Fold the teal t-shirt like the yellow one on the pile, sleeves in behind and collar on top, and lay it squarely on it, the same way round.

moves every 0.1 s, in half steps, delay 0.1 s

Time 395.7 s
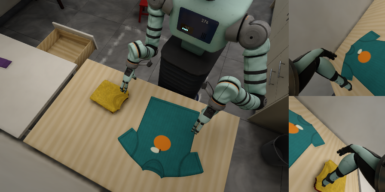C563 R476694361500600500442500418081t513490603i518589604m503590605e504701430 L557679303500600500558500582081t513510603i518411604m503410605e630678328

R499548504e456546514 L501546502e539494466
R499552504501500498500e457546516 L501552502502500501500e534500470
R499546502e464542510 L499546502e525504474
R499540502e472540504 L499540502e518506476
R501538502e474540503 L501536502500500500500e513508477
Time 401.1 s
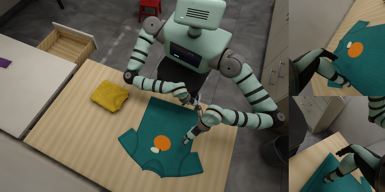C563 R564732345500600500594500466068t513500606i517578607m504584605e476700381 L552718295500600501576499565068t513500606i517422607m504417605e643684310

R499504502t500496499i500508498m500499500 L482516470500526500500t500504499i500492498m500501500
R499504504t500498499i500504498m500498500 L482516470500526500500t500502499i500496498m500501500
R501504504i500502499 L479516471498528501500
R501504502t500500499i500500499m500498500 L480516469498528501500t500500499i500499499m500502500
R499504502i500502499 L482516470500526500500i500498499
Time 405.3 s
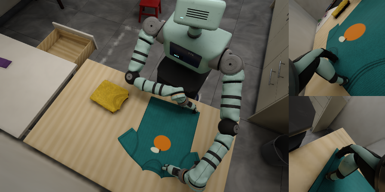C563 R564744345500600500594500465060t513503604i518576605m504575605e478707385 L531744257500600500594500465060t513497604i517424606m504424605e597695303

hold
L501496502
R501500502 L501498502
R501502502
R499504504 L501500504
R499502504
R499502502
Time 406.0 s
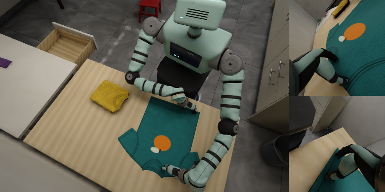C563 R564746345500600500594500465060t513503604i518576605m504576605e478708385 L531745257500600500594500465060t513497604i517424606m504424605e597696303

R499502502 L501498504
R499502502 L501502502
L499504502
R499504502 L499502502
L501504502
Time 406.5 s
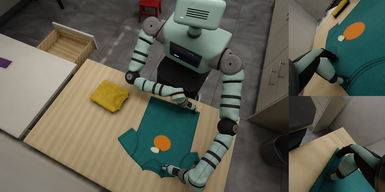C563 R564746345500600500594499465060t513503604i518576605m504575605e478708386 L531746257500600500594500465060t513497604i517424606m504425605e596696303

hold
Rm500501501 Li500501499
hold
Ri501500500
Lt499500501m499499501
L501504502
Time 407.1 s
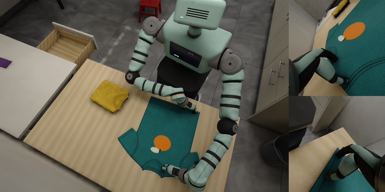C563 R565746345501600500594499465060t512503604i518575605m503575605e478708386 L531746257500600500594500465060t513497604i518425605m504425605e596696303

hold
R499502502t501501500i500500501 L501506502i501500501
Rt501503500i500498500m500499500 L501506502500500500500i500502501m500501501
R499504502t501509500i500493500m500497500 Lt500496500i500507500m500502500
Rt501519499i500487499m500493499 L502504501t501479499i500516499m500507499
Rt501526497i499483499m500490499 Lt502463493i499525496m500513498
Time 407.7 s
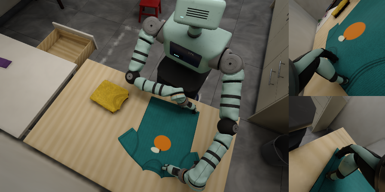C563 R565746345501600500594499465050t513509604i518570605m503573605e478708386 L531746257500600500594500465052t513494605i518431605m503428605e596696303

Rt501518498i500487499m500491500 Lt503459489i499526494m500515497
Rt501509499m500493500 Lt502472489i500520494m500516497
R498502501t500501500i500495499m500495500 L501500504t501490495i500511497m500511499
Rt500496501i500500501m500499501 Lt499500500i500504500m500502501
Rt500489502i500507501m500505501 Lt498514504i500491502m500491503
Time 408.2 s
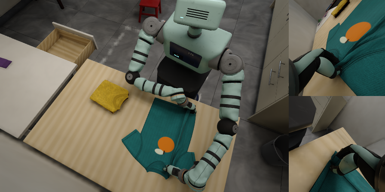C563 R565746345501600500594499465022t513525603i517558604m503561604e478708386 L531746257500600500594500465005t515466600i517449603m503447602e596696303

Rt499484502i500511501m500508501 Lt498524505i501482503m500485503
Rt500485501i500512501m500508501 Lt498525504i501480502m500485502
Rt500487500i500509500m500506500 Lt499521501i500483501m500487501
Rt500490500i501506500m500505501 Lt500516500i500488500m500491501
Rt500492500i501505500 Lt500511499m500494500
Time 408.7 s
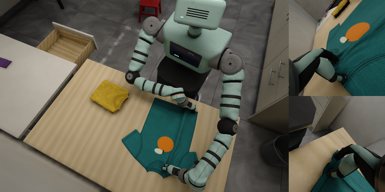C563 R565746345500600500594500465047t512509604i517570605m503569605e478708385 L531746257500600500594500465049t512491604i518430605m503429605e596696303

Rt501500500i500499500m500499501 Lt500501500i500501500m500501500
Rt501513499i500494500m500497500 Lt500490500i500505500
Rt502528495i499484498m500492498 L501504502t501474497i500515499m500508499
R498504501499500502500t503539488i499475495m500487497 Lt503460490i499524496m500513498
Rt503532488i500478494m500487497 Lt504458485i499528493m500516497
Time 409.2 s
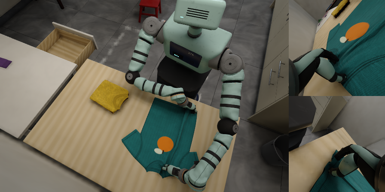C563 R564746345500600500594500465016t514531600i517557604m504562603e478708386 L531746257499600500594500465024t513474602i517440604m503435604e596696303

R499502502t501514496i500488497m500491499 L501504502t503474489m500514497
Rt500500502i500496500m500496501 Lt501493498i500511497m500509499
R499502504t499495504i500498501m500499502 Lt500500501i500507499m500504501
Rt499494504i500499501 Lt499505503i501503500m500501501
R499504502t500494503i500500501 Lt499506503i501502500m500501501
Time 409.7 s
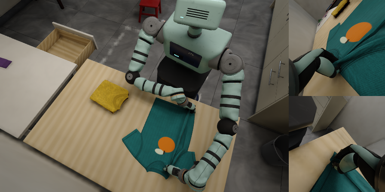C563 R564746345500600499594500465004t513536601i517551604m503554604e478708386 L531746257499600500594501465002t515462599i517448603m503446603e596696303

Rt500496502m500500501 L501504502t499506503
Rt500494502i500504501m500502501 Lt499508503i500498501m500498501
Rt500487502i500509501m500507501 Lt499513503i500492502m500493502
Rt500483502i501512501m500510501 Lt499516503i500488502m500490502
R498504501t500483501i501512501m500509501 Lt499516502i500488502m500490502
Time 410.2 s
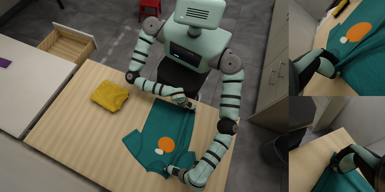C563 R565746345500600499594500465019t513526603i517556604m503558604e478708386 L531746257499600500594501465019t513475603i518444604m503443604e596696303

Rt500485501i501510501m500507501 Lt500514501i500489501m500491501
Rt500487501i500508501m500505501 Lt500512501i500492501m500493501
Rt500490501m500505501 L501506504t500509500i500493500
Rt500498501i500500501m500500501 L501504504t500505500i501497500m500499500
R499504502t501511499i500495500m500498500 L501504502t501492500i500504500m500501500
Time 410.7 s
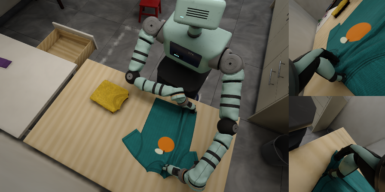C563 R564746345500600499594500465040t513513604i518565605m503565605e478708385 L531746257499600500594500465040t512488604i517435605m503435605e596696303

Rt502526494i499485497m500492498 Lt502477496i500514498m500507499
Rt504538486i499477493m500488496 Lt503463488i499523494m500512497
Rt503531486i499479493m500488497 Lt505461482i499525491m500514496
Rt501513495i500490497 Lt503477489i500516494m500510497
R499500502t500505499i500494499m500498501 L501500502t501489496i500511497m500504500
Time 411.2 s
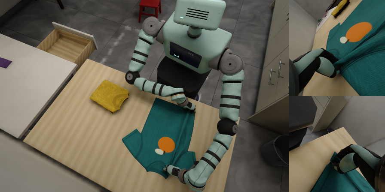C563 R564746345500600500594500465000t514538599i517551603m503552602e478708386 L531746257500600500594500465002t514462599i517449603m503447602e596696303

R499502502t500500502i501497500m500501502 L501502502t500495499i500507499m500501501
Rt500497502i500498500 L501504504t499500501i500504500m500500501
R499504502t500496502i500499500 Lt499502502i500503500m500500501
Rt500497502i500499501m500501501 Lt499502502
Rt500495502i500501501m500502501 Lt499504501i501500500m500499501
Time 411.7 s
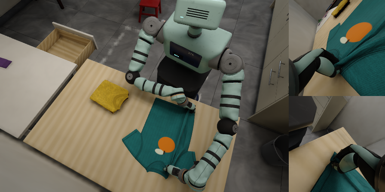C563 R565746345500600499594500465004t513534602i517550604m503552603e478708386 L531746257499600500594501465005t513466602i517450604m503448604e596696303

Rt499490503i501505502m500505502 Lt499509502i501496501m500496501
Rt499488502i501507501m500506501 Lt499512502i501493501m500495501
Rt499487502i501508502m500506502 Lt499512502i500492502
Rt500488501i500508501 Lt500512502i500492502m500495502
R498504499t500489501i500507501m500504501 Lt500511501
Rt500490501i500506501m500504501 Lt500509501i500494501m500497501
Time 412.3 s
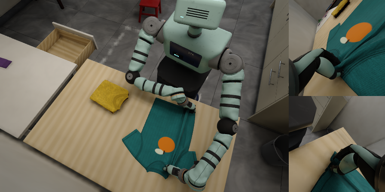C563 R565746345500600499594500465020t512524604i518556605m503556605e478708385 L531746257499600500594500465020t512477604i518445605m503443605e596696303

Rt500498501i500501501m500500501 L501506502t500502501i500498501m500499501
Rt501511498i500495499m500497499 L501504502t501492499i500503499m500502499
Rt503526492i499486496m500492498 Lt502482495i500510497m500505498
R499504502t505537483i499478491m500488495 Lt503474491i500516495m500508497
Rt504529484i499481492m500489496 Lt503476490i499515495m500507498
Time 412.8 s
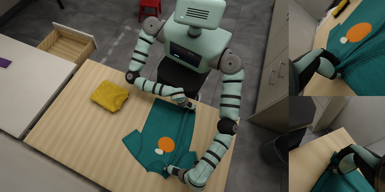C563 R564746345500600500594500465003t514535601i517549603m504552603e478708385 L531746257500600500594500465009t514469602i518450603m504446604e596696303

Rt503522488 Lt503477488i499515493m500507497
R499502502t503517491i502486495m501496499 Lt502479490i499514494m500506498
Rt503513495i503489497m501497500 L501502502t502484493i500512496m500504499
R498504501t502507498i503492499m500499501 Lt501489496i501509497m500502500
Rt501504499i501495499 Lt501494498i501507498m500502500
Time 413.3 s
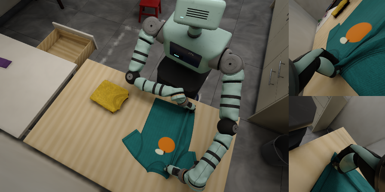C563 R565746345500600499594500465000t513536601i516550604m504549603e478708386 L531746257499600500594500465003t514465602i517451604m503450603e596696303

Rt501506499i501493499m500498500 L501504502t501492497i500508498
Rt501513495i500489496m500495498 Lt502482492i499514495m501506498
R499504504t502518492i500486495m500494498 Lt503473484i499520490m501509496
Rt504529482i499478489m501489495 Lt504470481i499523488m501510495
Rt505530481i499477488m501489495 L501504502t504469480m500510495
Rt505531480i499476487m501489494 Lt504469480i499524488
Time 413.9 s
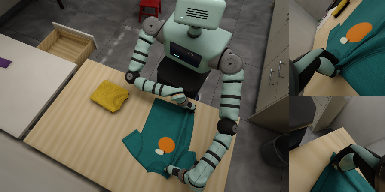C563 R564746345500600499594499465000t514536602i518549604m504547604e478708386 L531746257499600500594501465002t514465602i518451604m504451603e596696303

Rm500488494 Lm500510495
R499506502 Lt504468480m501511495
Ri499475487 Li499525487
Rt505531479
Lt504467479m500511495
hold
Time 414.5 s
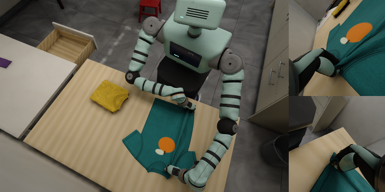C563 R565746345500600499594499465000t514536602i518549605m505547604e478708386 L531746257499600500594501465001t514466602i517451605m503452604e596696303

Li499526486
Lm501511494
Lt504466478
R499504502
R499500504 L503500503
R499492504 L505494504500502500500
R499484504502498501500 L505484504
R500474506501498498500 L507474504499500502500m500512494
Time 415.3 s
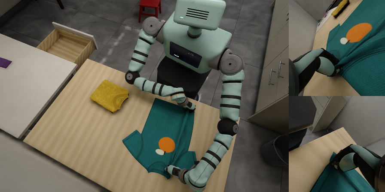C563 R564745345500600500594500465000t514537602i518549605m505547604e478707385 L531745257499600500594501465000t515464602i517451605m504453604e598696303

R500466508499498498500 L509464505501496502500i499527485
R497462510499496498500m500488494 L509460505501496504500
R497458510499496498500 L510458503501496504500
R498458508499496498500t504532479 L510458503503496505500
R500458508499496498500t504532479 L510458503503498505500
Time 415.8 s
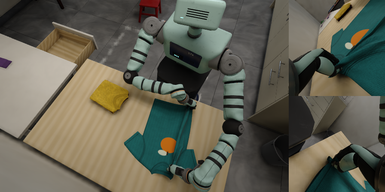C563 R564737347502600499595498467000t515536602i518549605m507547604e475703383 L533737257496600501594504467000t515464602i517451605m503454604e603694302

R500458508501496496500 L511458503501498504500
R500458508501496496500 L511456505501496504500
R498458508499496498500 L510456503503496505500
R498460508499496498500 L510458503503496505500
R498462508e495488496 L509460505501496504500
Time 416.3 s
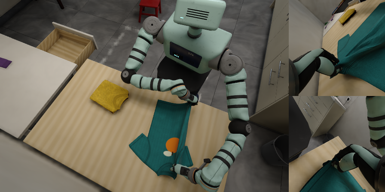C563 R564725348505600499596495471000t515536602i518549605m508547604e473695380 L536725257491600503595509470000t515464602i517451605m503454604e610691301

R500466508499498498500e497490497 L507466504501498504500
R500472508499496498500e495490496 L508472502501498502500
R498478506 L505478504501498502500
R499484504 L503484503
L501490502
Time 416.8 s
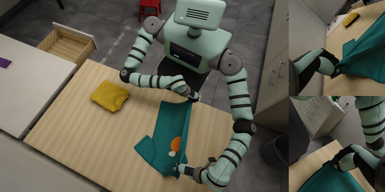C563 R564717349507600498596493473000t515536602i518549605m508547604e472692379 L538718258488599503595512473000t514464602i517451605m503454604e613689301

hold
hold
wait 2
R499492504499500498500 L503492503499498502500
R498488506499498496500 L505486504501496502500
R498484506 L507482504501496502500
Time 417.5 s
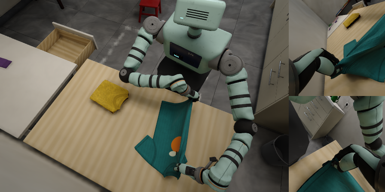C563 R563716349508600498596492474000t515536602i518549605m508547604e471692379 L539716258487599503596513474000t514464602i517451605m503454604e614689301

R496482507499496498500i498475486 L510480503501496502500
R496478507499496498500 L511478503501496504500
R496474507501494498500 L513474504501494504500
R493472508501494498500 L515470505501494504500
R493468510499494498500 L516468503501494504500
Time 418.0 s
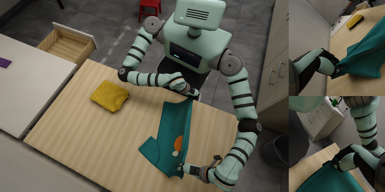C563 R562710351510599498597490478000t515537602i518549605m507547604e470689379 L542710258483599504596517479000t514464602i517451605m503454604e619687301

R493464510499492498500 L518464503501492504500
R493462510499490496500 L519460506501492504500
R491458510499490496500 L523458507500490506500
R490456512499490496500 L525454506502490507500
R490454512499490496500 L525452506502490507500
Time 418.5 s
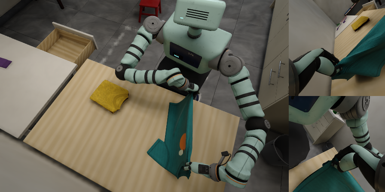C563 R560700353514599498598486487000t515537602i518549605m507547604e467683379 L548700259478597503597522487000t514464602i517451605m503454604e627684302

R491454510499490496500 L525454507500490506500
R491454510501490496500e496486499 L525454507500490506500
R489454509501490496500 L525454507502490507500
R489454509499490496500 L525452507500490508500
R489454509499490496500 L525452507500490508500
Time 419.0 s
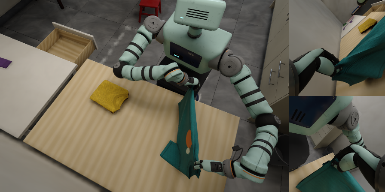C563 R558688354518598499598482496000t515537602i518549605m507547604e465678378 L554688260471596501596529497000t514464602i517451605m503454604e636679305

R491454510501488496500 L524452509500490506500
R491454510501488496500 L526454510500490506500
R489454507499490496500 L524454509500490508500
R489454507499490496500 L524454509500490506500
R489458507501490496500 L524456509500490506500
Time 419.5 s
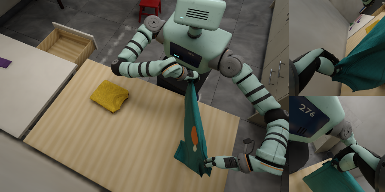C563 R555676356522598501597478506000t515537602i518549605m507547604e464671378 L561676261465594498593535506000t514464602i517451605m502454604e644674308

R492462506501492496500 L521460508500492506500
R492464506499492496500 L519464508500492506500
R492468506499492498500 L518466510499492504500
R494470507501494498500 L516470509499494504500i498527485
R494472505501496498500 L514472508499496504500
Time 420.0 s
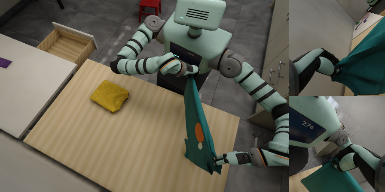C563 R553667357525597503596475513000t515537602i518549605m507547604e464667377 L566667263461592494591540512000t514464602i518451605m502454604e650670312

R494478505501496498500 L510476507499496504500
R496482505501496498500 L508480507499496502500t504467478
R497484503501496498500 L509484505499496502500
R497486503 L507486504
R499492504
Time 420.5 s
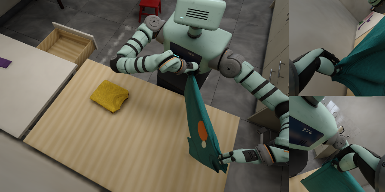C563 R552663357526596505595474516000t515537602i518549605m507547604e464665377 L569663263459591493590542515000t515464602i518451605m502454604e652668313

L501494504
hold
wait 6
R499502504498498501500 L497500503501498498500
R497506503497498503500 L495506503502498494500
R495510503499498504500 L493510502503498490500
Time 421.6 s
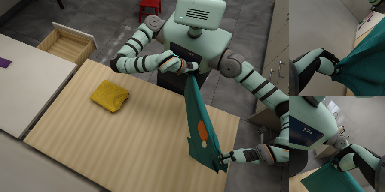C563 R552663357525597504595475517000t515537602i518549605m507547604e464664377 L568663264461592493590540516000t515464602i518451605m502454604e652667313

R493514502499500504500 L491514502502500486500
R491518503499500504500 L487516500503500484500
R487522502500500506500 L483518501503500484500
R482522499500500506500 L479520500502500486500
R475522499498500506500 L473520498502500486500
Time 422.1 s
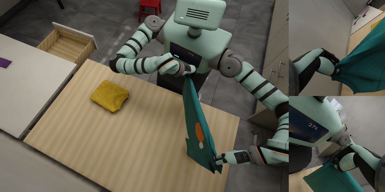C563 R549669357520598504596480517000t515537602i518549605m507547604e463666379 L565669263474596496595527517000t515464602i518451605m502454604e648665310

R471520500498500506500 L467518498502500486500
R467518498498500506500 L465516498502500488500
R465518498498500506500 L465516498501500490500
R467518498498500506500 L465518498500500492500
R470520497498500506500 L467518498500500492500
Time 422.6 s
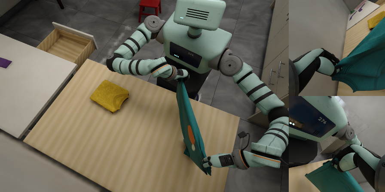C563 R540675355515599502597485517000t515537602i518549605m507547604e458669383 L556675261484599498597516517000t515464602i518451605m502454604e638666304

R471522498500500506500 L467520498500500492500
R471522498500500506500 L470522497500500494500
R471522498498500506500e490518512 L471522498500498494500
R471524498498500506500 L471522498500498494500
R473526500498500506500 L471524500499500496500
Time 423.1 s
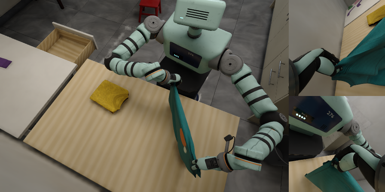C563 R532683353510599502598490517000t515537602i518549605m507547604e454673387 L548682260491600499598509518000t515464602i518451605m502454604e630669301

R473524500498500506500 L471524500499500496500
R473524498498500506500 L471524498501500496500
R471524498 L471522498501500498500
R471524498499500504500 L471522498
R471524498498500506500 L471522500
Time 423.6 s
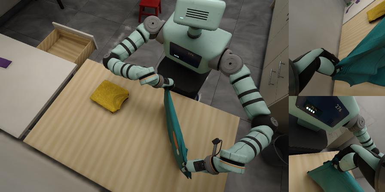C563 R524690352506600500598494517000t515537602i518549605m507547604e451677391 L540690259494600500598506518000t515464602i518451605m502454604e622673299

R471522498 L471522498
R471522500501500504500 L471522498
R471522500 L471522500
R471522498499500504500 L471522498
R471522498 L470520497
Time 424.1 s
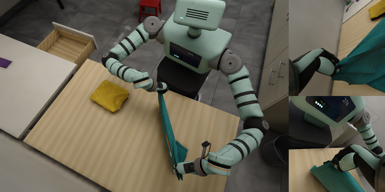C563 R516697351502600500598498517000t515537602i518549605m507547604e448680395 L532697257494600499598506518000t515464602i518451605m502454604e616677298

R471522498 L469520499
R471522498499500502500 L471520500498500499500
R473518498499500504500 L473518498
R475516499 L478514498
R479514500 L482512499
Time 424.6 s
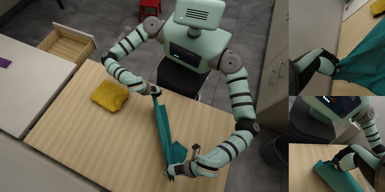C563 R508704349501600500599499517000t515537602i518549605m507547604e446683399 L524703256494600499598506517000t515464602i518451605m502454604e608680298

R485510500 L485510502
R489506501 L487506502
R491504502499500502500 L491502502
Li498527485
hold
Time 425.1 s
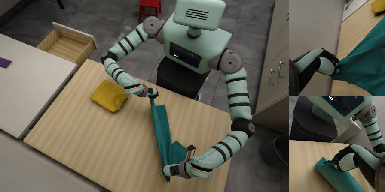C563 R505706349500600500599500517000t515537602i518549605m507547604e446684400 L521706255494600499598506517000t515464602i518451605m502454604e605681298

hold
hold
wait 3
R501500502 L501500502
R505502504501502502500 L504504501500502500500
R507506504500502506500 L506506502
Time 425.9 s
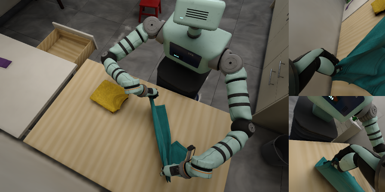C563 R505706349500600500599500517000t515537602i518549605m507547604e446684400 L521706255494600499598506517000t514464602i517451605m502454604e606681298

R509510505498500508500 L507508504499500502500
R511512505498500508500 L509512505499500504500
R515514507500500508500 L513516504498500506500
R517518505498500512500e512512489 L513516504500500506500
R519520506498502514500 L515518505500502506500
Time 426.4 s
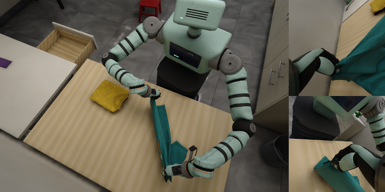C563 R508710350492600499598508516000t515537602i518549605m507547604e447684399 L524710256491600498598509516000t514464602i517451605m502454604e609684299

R521520506498502514500 L517522505498502508500
R523522507497500516500 L519522506497502510500
R525522507497500518500 L519520506498500512500
R525520507497502518500 L521520506498500512500
R525520507497502518500 L523520507498502512500
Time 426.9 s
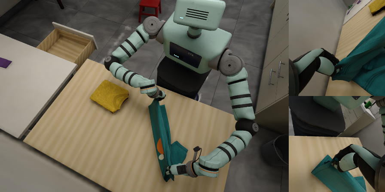C563 R514718351475597497596525515000t515537602i518549605m507547604e452686394 L529718257480598497597520515000t514464602i517451605m502454604e618692302

R527520508497500518500 L523520507498502512500
R527520506497500518500 L521520506498500512500
R527520506497502518500 L521520506498500514500
R527520508497502518500 L523520507498502514500
R527520508497500518500 L523518507498502512500
